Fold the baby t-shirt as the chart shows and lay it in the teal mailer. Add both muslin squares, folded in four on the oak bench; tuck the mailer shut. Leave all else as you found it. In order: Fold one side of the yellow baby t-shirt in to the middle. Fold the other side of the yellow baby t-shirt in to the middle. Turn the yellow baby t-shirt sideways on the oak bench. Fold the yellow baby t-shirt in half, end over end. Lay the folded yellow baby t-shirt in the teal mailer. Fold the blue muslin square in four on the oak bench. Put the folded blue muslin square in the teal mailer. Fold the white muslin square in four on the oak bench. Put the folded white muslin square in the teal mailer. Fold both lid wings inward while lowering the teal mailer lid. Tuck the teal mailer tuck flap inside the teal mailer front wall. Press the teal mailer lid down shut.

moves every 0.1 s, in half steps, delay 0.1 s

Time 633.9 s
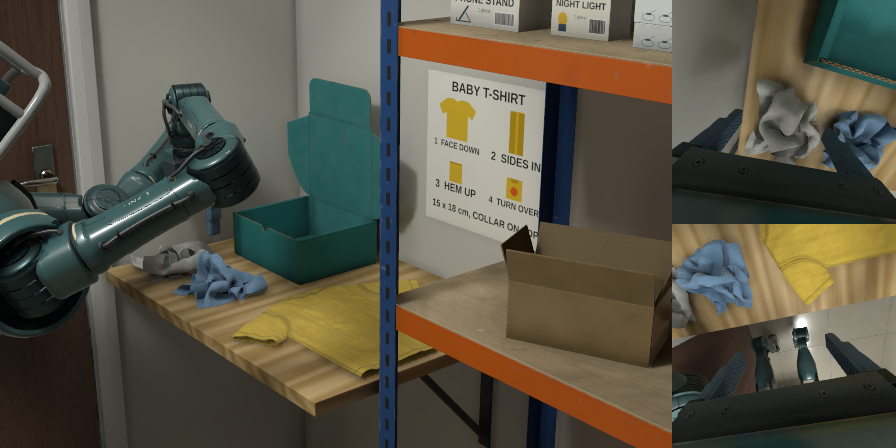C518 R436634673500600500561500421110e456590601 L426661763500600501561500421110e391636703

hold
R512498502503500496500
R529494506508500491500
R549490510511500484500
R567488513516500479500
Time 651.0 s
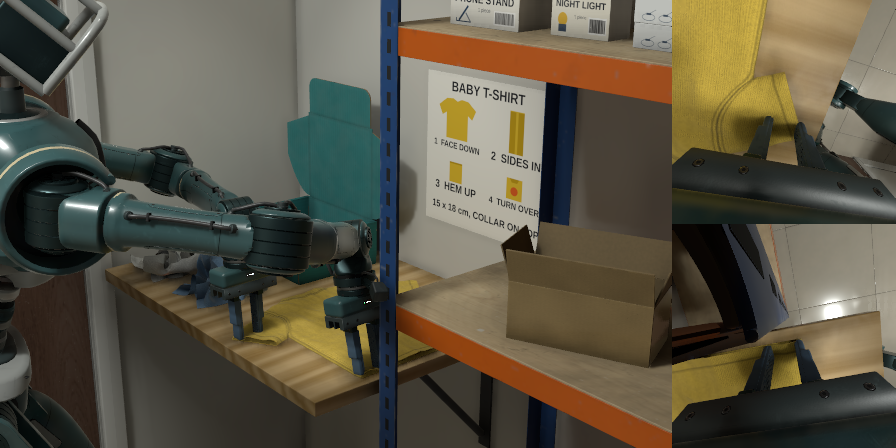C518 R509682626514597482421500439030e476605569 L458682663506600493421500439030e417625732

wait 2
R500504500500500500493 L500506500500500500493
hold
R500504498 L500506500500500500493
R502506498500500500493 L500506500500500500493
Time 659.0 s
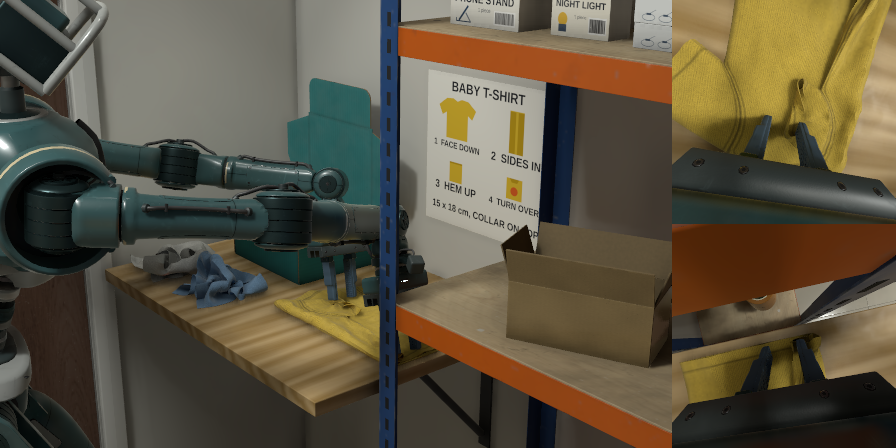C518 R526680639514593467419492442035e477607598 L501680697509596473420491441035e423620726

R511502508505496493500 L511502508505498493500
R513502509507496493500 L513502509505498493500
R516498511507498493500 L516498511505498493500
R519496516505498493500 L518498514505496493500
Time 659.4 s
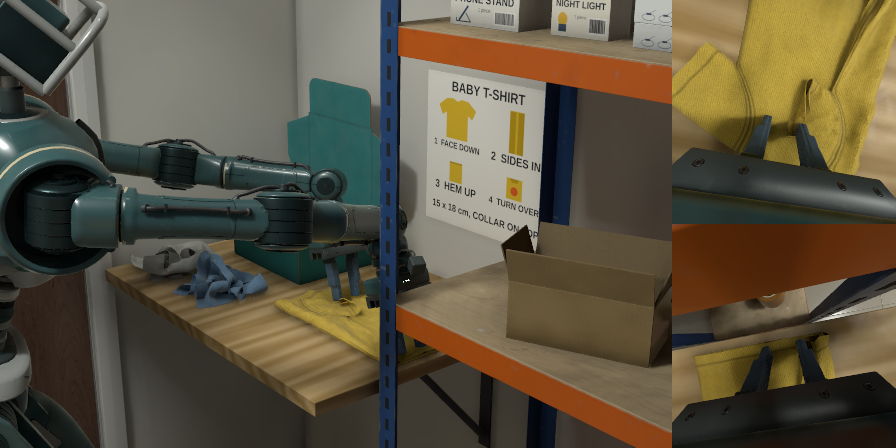C518 R529680641520594472420499440035e477607597 L504680699515596477420498440035e423620726

R519496516505496493500 L518496514505496493500
R516496513505496495500 L516496513505498493500
R511494508503498494500 L511494508505498495500
R507492507503498494500 L507494505503498496500
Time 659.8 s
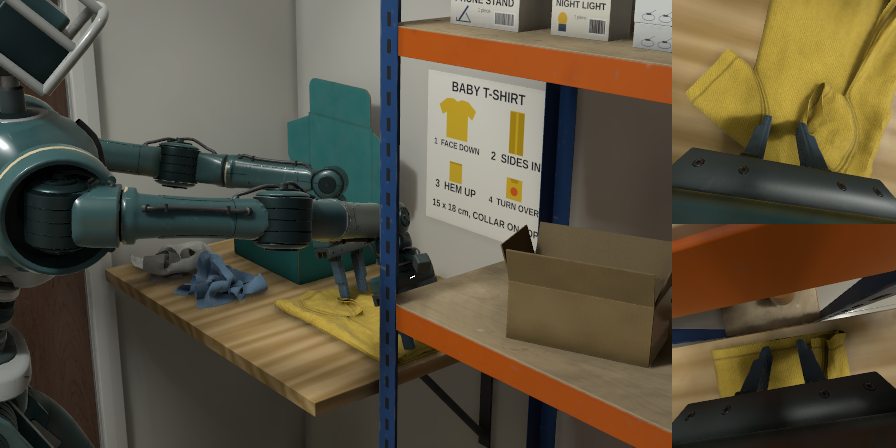C518 R533679644525594476422505438035e477607598 L508679702520596481422504438035e423619726

R505490507503498496500 L503492505503500496500
R502488509503498496500 L501490506503500496500
R502486511503498496500 L501486506502498498500
R500486510503498496500 L501484506504498499500
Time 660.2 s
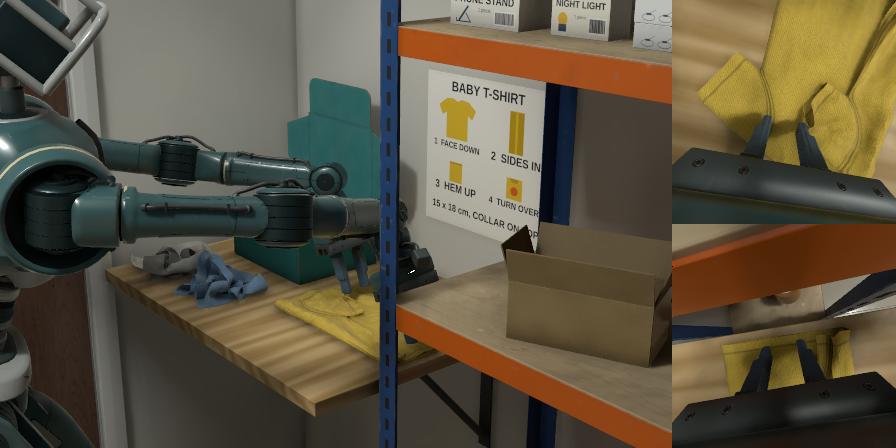C518 R533676645528593478423508437035e477605597 L508677703522596483422507438035e422618727

R500484510503498496500 L501484506
R498482510503498496500 L499482506503500496500
R498480512503500496500 L499480506503500496500
R497478514503498496500 L498478508505498497500
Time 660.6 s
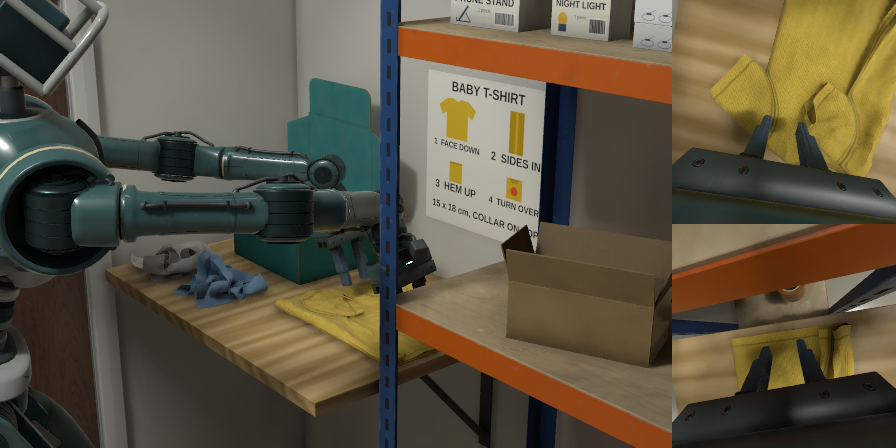C518 R533672648530593480424511436035e477603597 L508673704524596485423510438035e422617730

R495476513503498496500 L497476507e497482514
R493476513503498496500 L497474507502498498500
R493474515503498496500 L497472507502500498500
R493472515503498496500 L496472509502500498500
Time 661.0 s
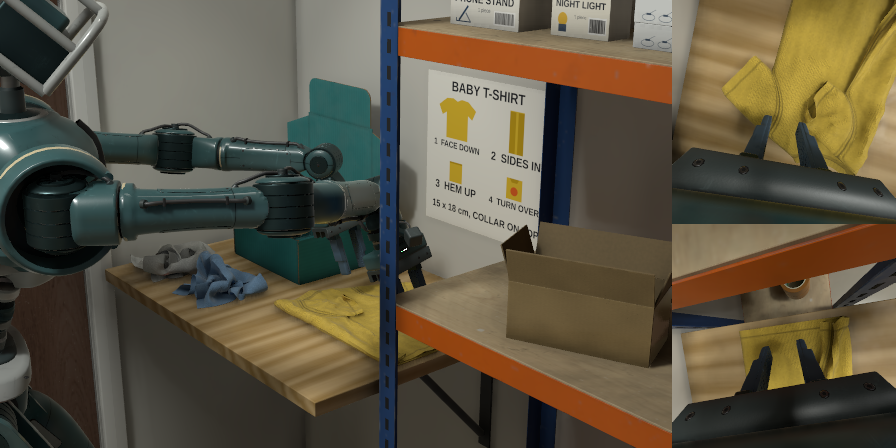C518 R532667651533593483425515435035e477600596 L507667706525596488423513437035e421613733

R493472515503500496500 L496470509503498496500
R491470517503498496500 L494468509505498497500
R490466518503498496500 L494466509
R489468516503498496500 L494468509502500498500
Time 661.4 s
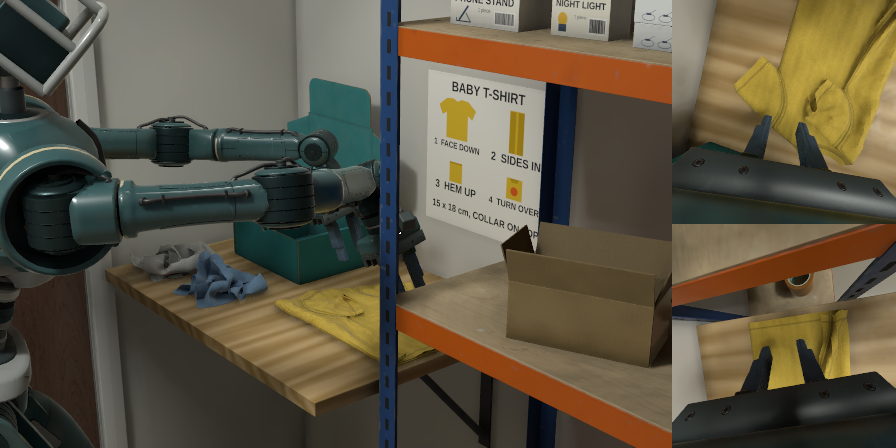C518 R529659655537592485427519435035e477597596 L506659708528596491424516437035e419610736

R492482511 L497480506
R497494504
hold
hold
hold
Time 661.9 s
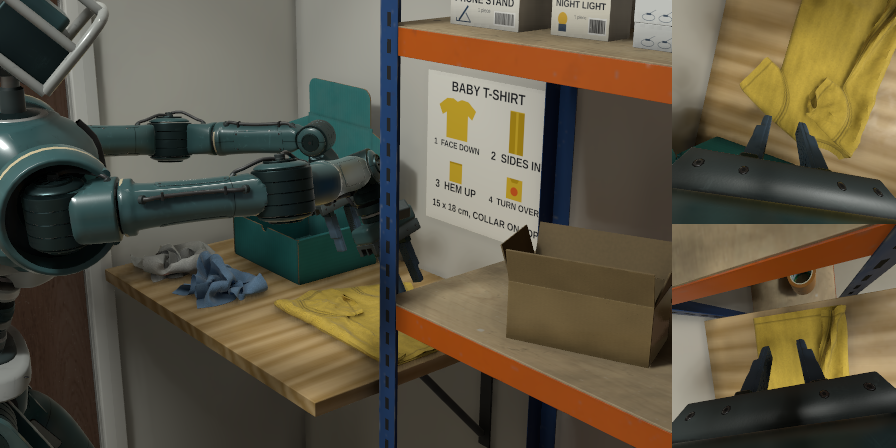C518 R529658656537592486427519434035e477595596 L506658709528596491424517437035e419609737

Re501518496
Re501540494 Le500500500
Re501548496
Re498546498
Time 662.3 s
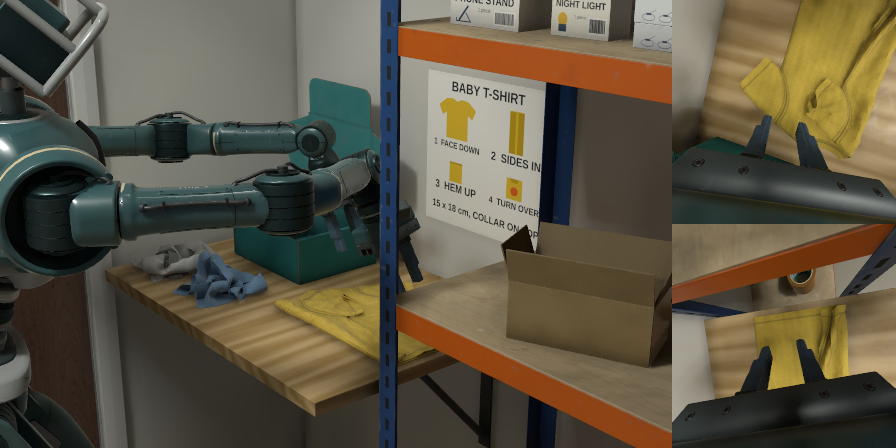C518 R529658656537592486427519434035e477602595 L506658709528596491424517437035e419609737

Re496548499
Re493550503
Re491552506
Re490548510 L500500500
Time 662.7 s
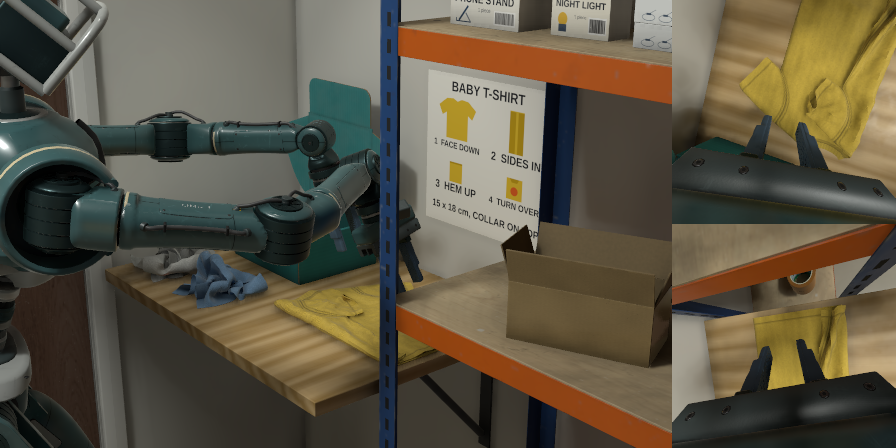C518 R529658656537592486427519434035e476613596 L506658709528596491424516437035e419609737

Re488546512
Re487544516
Re484544517
Re482542521
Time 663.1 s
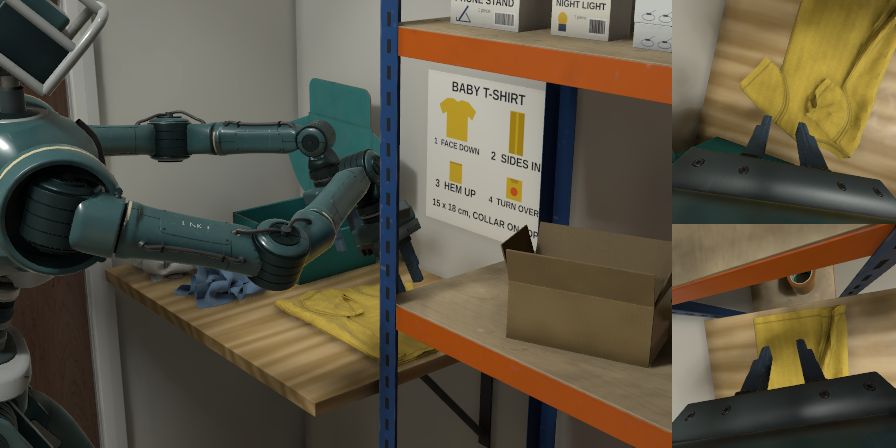C518 R529658656537592486427519434035e473623599 L506658709528596491424516437035e419609737

Re482534517
hold
hold
R502498500
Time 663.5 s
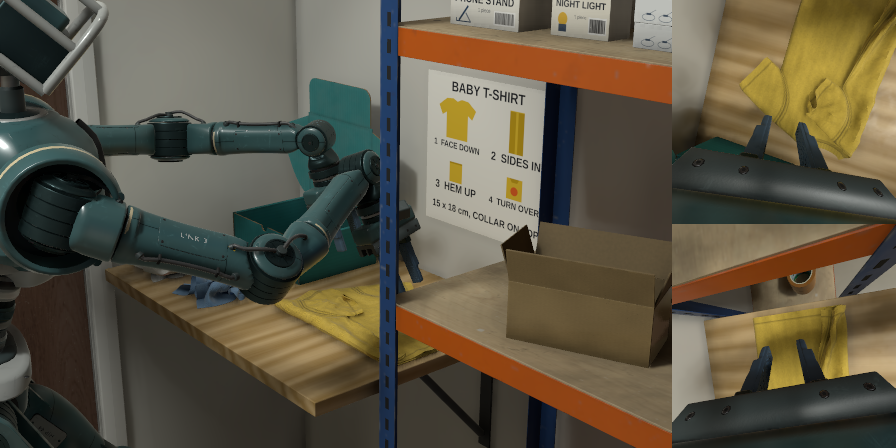C518 R529658656537592486427519434035e471627601 L506658709528596491424516437035e419609737

hold
hold
B503502499
B513507493
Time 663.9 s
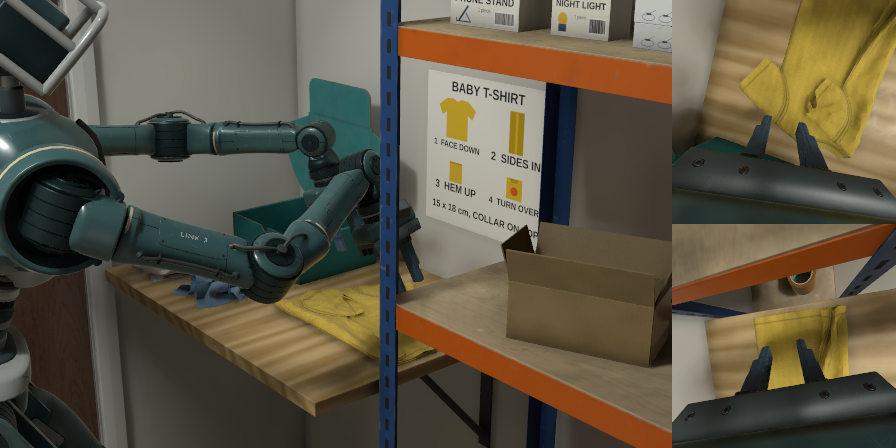C518 R529658656537592486427519434035e471627602 L506658709528596491424517437035e419609737

B527514485
B539519479
B545522477
B543521478
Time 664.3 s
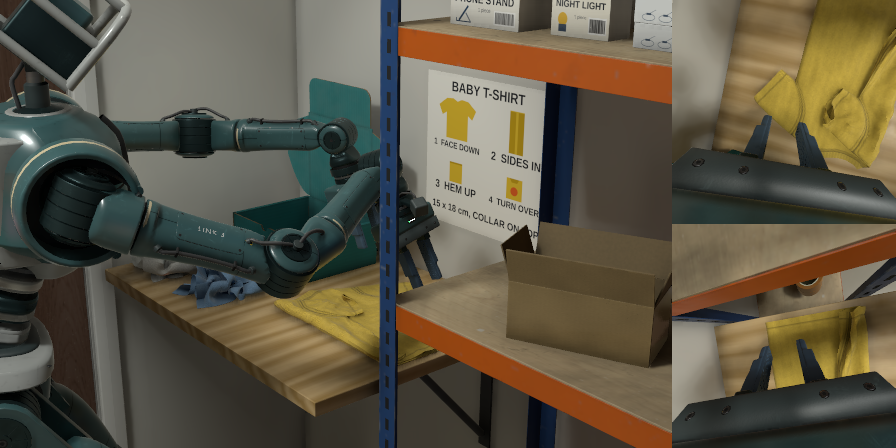C518 R541658659536592484423519439035e481627608 L521658714527596490421516441035e436609746

B534517482
B521510489
hold
hold
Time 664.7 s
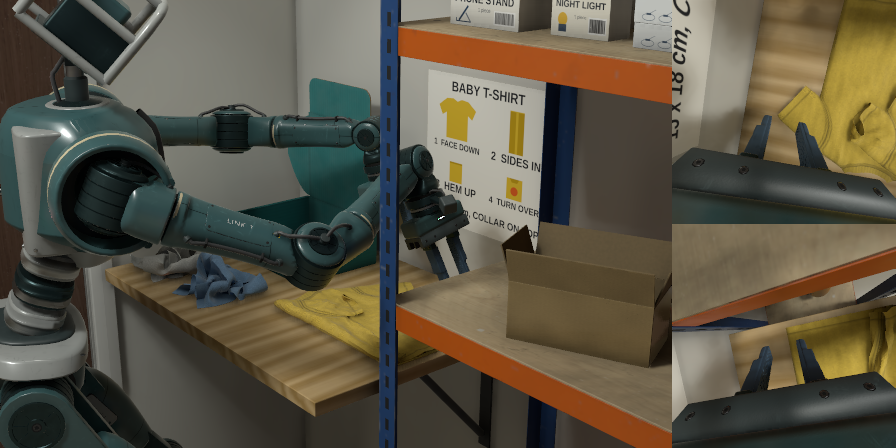C518 R550658662535592482421519442035e487627613 L532658717527596489419516444035e448609752

hold
hold
hold
hold
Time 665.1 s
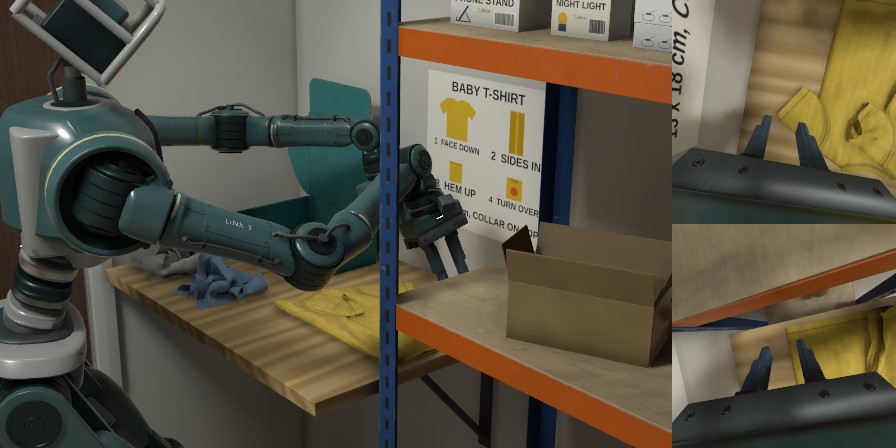C518 R549658661536592482421519441035e487627612 L531658716527596489419516444035e447609752

hold
R500512500499500504491 L500512500500500502491
R502526498499500506500e502496500 L502526502499498506500
R503538496498498510500e504492501 L502538502497498507500
R503544494497498514500e502490502 L502544502496496509500
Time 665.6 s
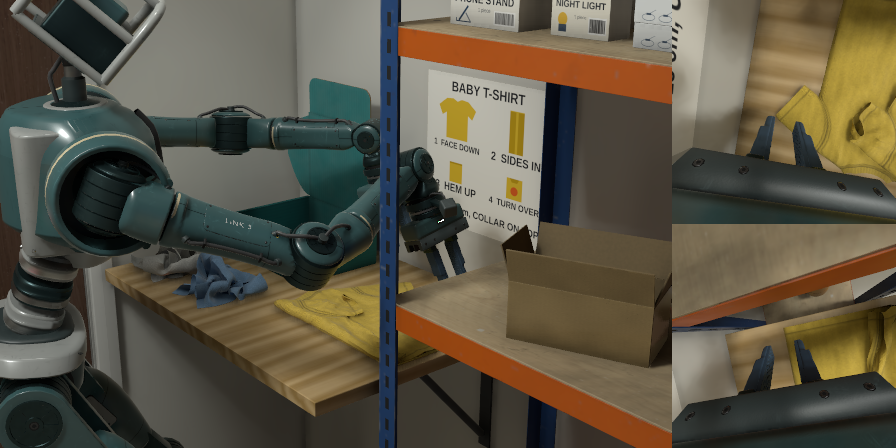C518 R550661661533593482421516441026e487626613 L532662717525596488419514443026e448611750

R503548496497498514500e502490509 L504548503496496511500
R505550497497498514500e500488510 L504550503498496512500
R505550495499498514500e501490516 L502550502498496510500
R503546496500498512500e498496520 L502548502496496509500
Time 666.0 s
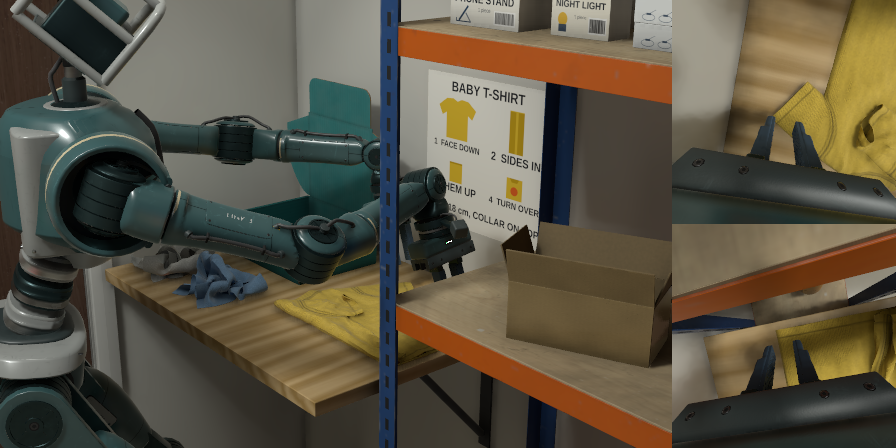C518 R551672660523595480420506440026e488624615 L532672717517598486420506440026e451615744

R503538496498498510500 L502540502497498507500
R503530496498498508500 L504528503499498506500
R502514500 L502516502
R500504500500500502500
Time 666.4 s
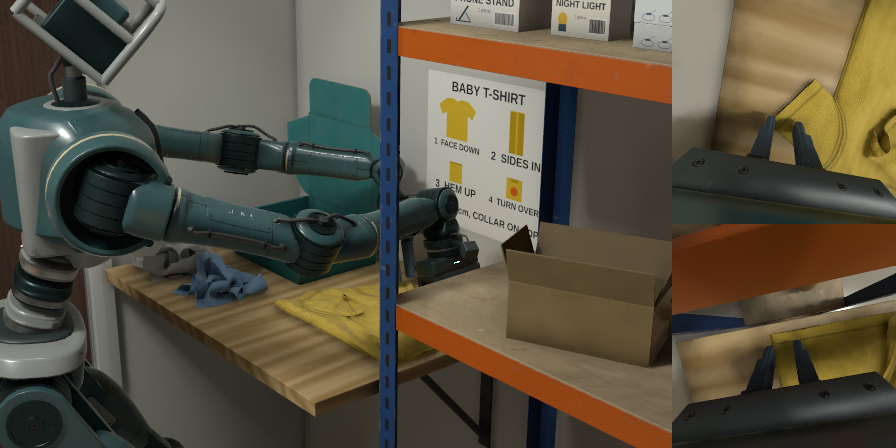C518 R551680659516597480421500439026e487623620 L533680718512598485421500439026e452617738

L500500500
hold
hold
R500502498 L498502498
R500506498 L496506497
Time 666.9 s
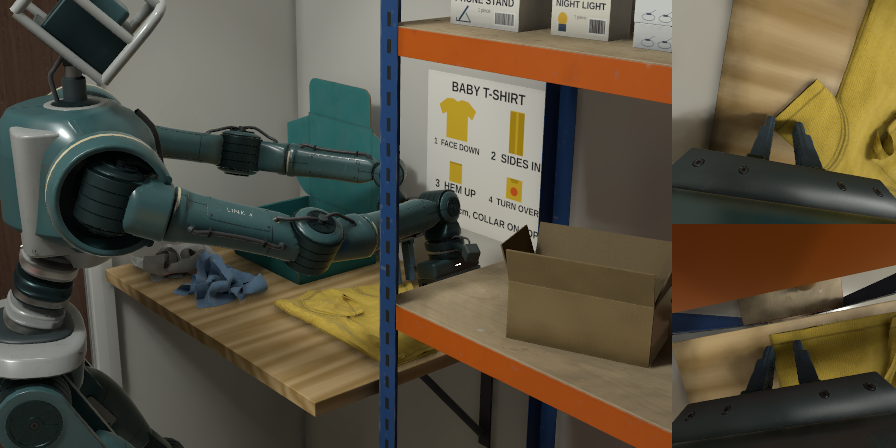C518 R551680659516597480421500439026e487623620 L533680717512598485421500439026e452617738

R500508498 L498508498
R500506500 L500506498
R500506498 L500506498
R500506498 L500506500
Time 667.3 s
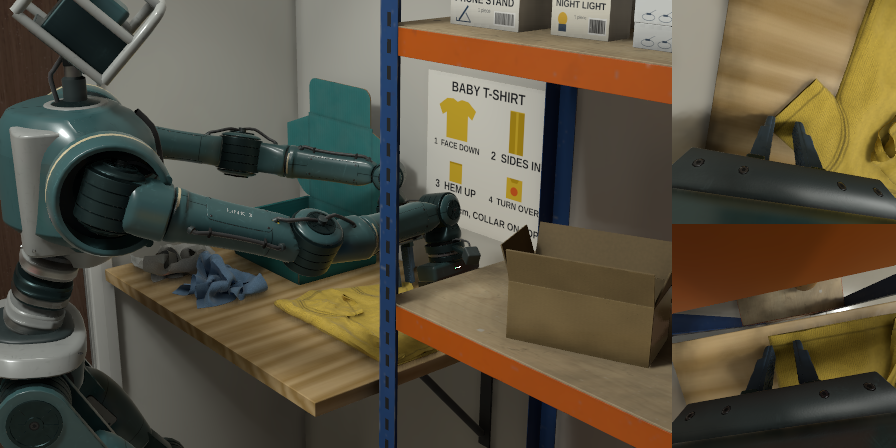C518 R551681659516597480421500439026e487624620 L532681717512598485421500439026e452618738

R502506498 L500506500
R502506500 L500506498
R502506500 L500508498
hold
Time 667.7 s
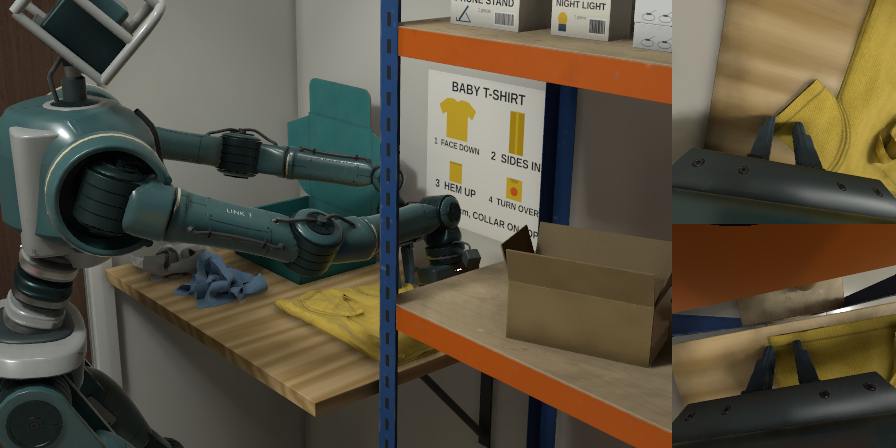C518 R551682659516597479421500439026e487624621 L532682717512598485421500439026e452618737

hold
R500506498500500500493 L500508500500500500493
hold
R502506498500502500493
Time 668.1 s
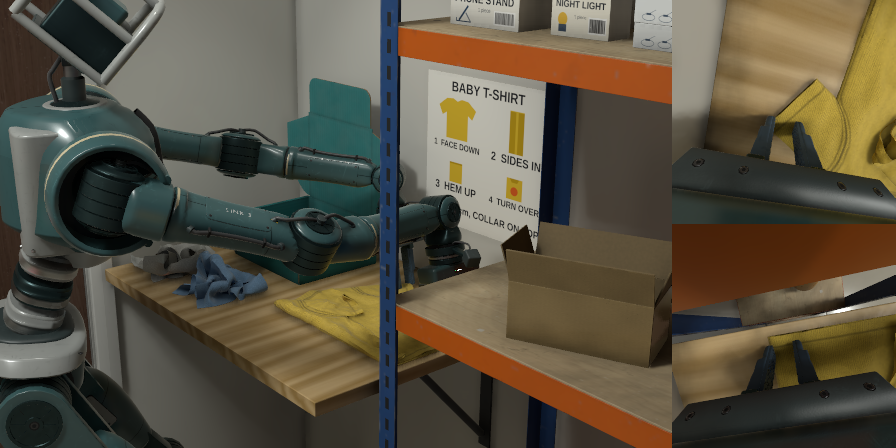C518 R551682659516597479421500439019e487624620 L532682717512598485421500439020e452618737

R502508498 L502508500500500500493
R502508500500500500494
L502508502500500500495
R500508500500500500497
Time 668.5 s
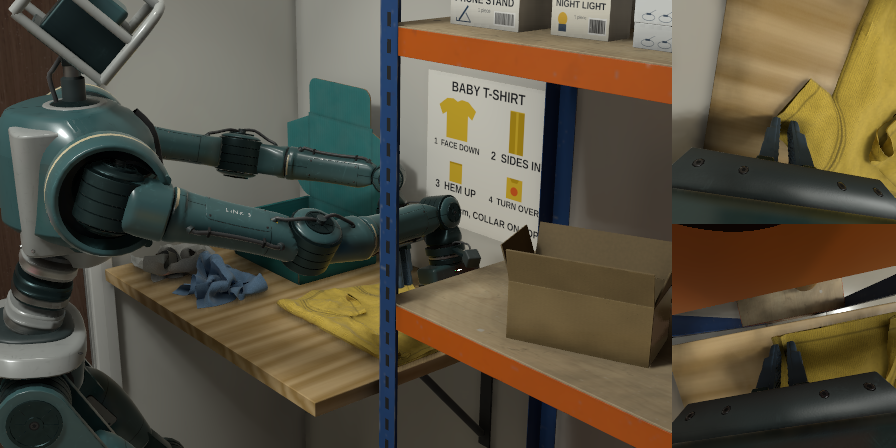C518 R551682659516597479421500439007e487624621 L532682716512598485421500439008e452618737

L500508502500500502497
R500508498
hold
R500508498500500500497
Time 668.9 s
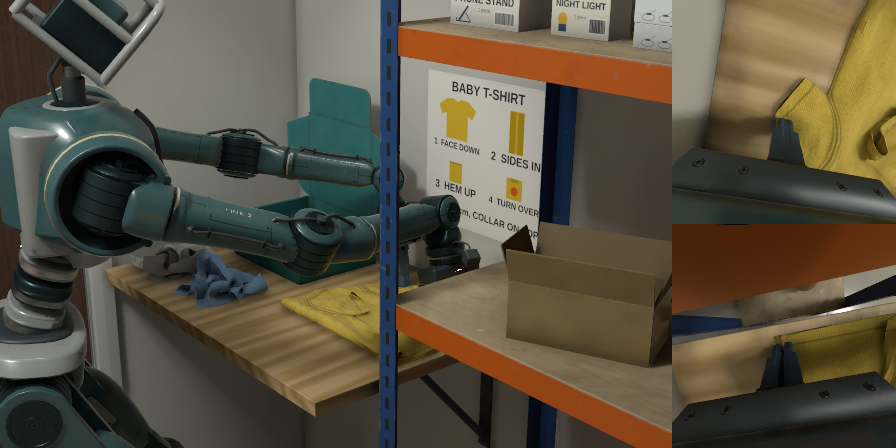C518 R551682659516597479421500439003e487624620 L532682717512598484421500439000e453618737

hold
hold
hold
L500510500
hold
L500508500
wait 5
L498498500
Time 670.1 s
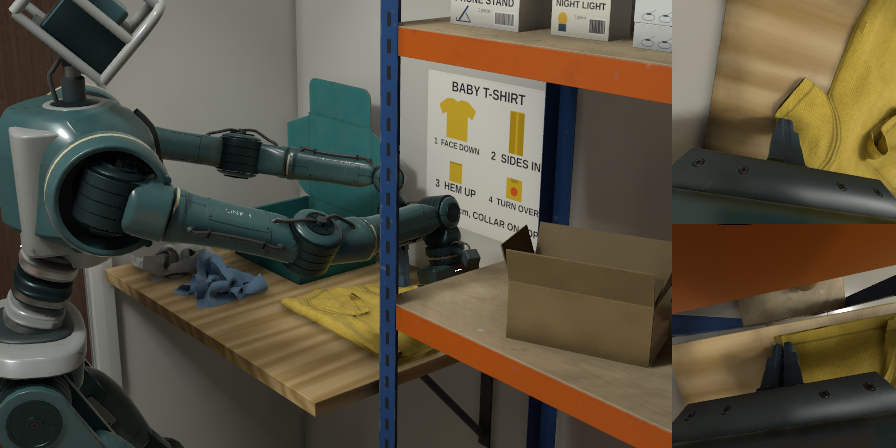C518 R551682659517596480421501439003e487624620 L532682717512598484421500439000e453618737

L496494497
L496488497
L498486498
L500490500
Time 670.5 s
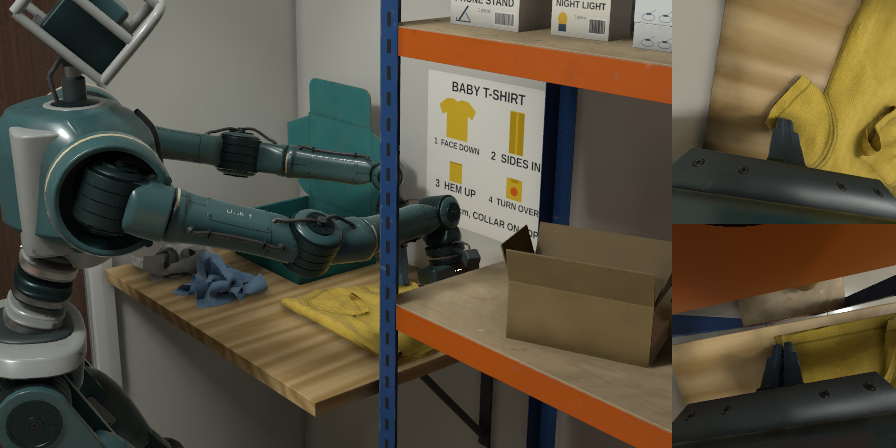C518 R551682659516597480421500439003e487624620 L532680716512598485421500439000e452618739

hold
hold
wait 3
L502502498
hold
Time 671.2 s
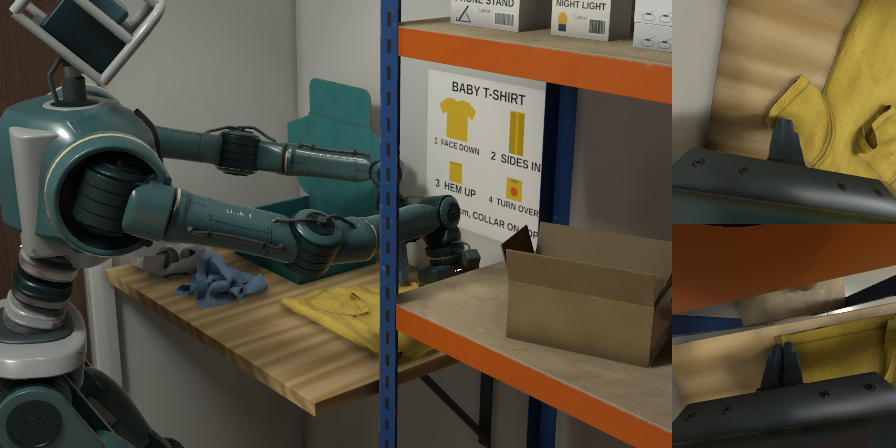C518 R551682659516597480421500439003e487624620 L532679716511598485421500439000e452617739

hold
hold
L500502500502500500538
L500504500504500501500
L500504500504500503500
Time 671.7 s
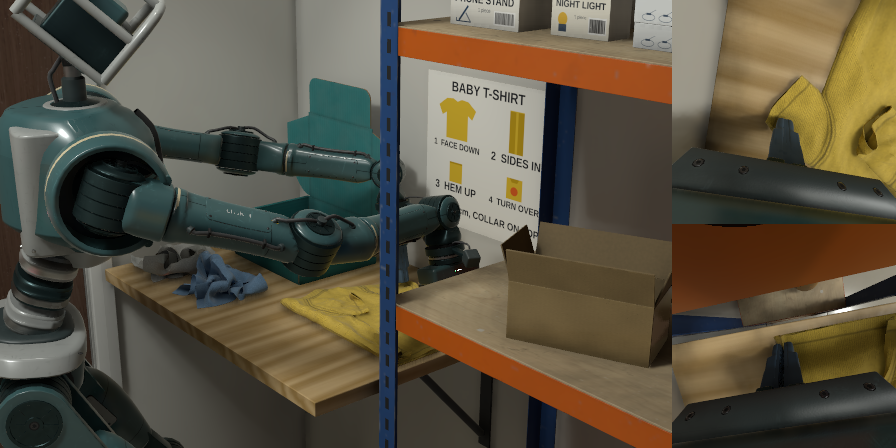C518 R551682659516597480421500439003e487624620 L532679716511598485421500439003e452617738

L500504500505500505500
hold
L500504498504500503500
hold
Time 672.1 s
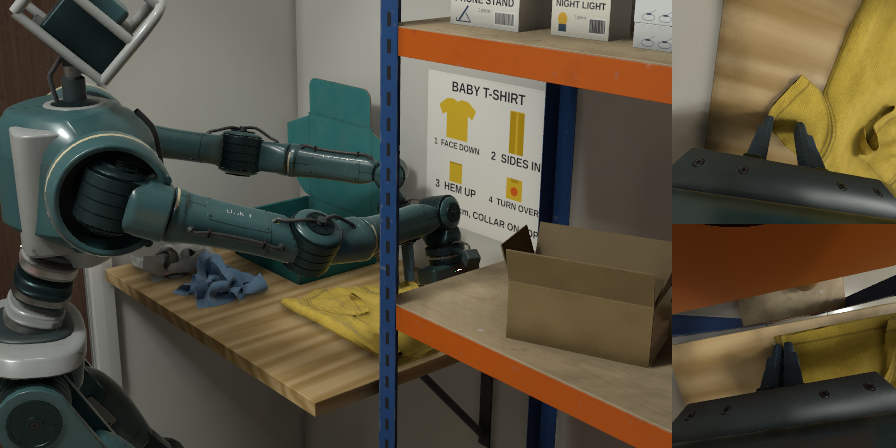C518 R551682659516597480421500439003e487624620 L531680716509599488421500439038e453617736

L500502500
hold
hold
hold
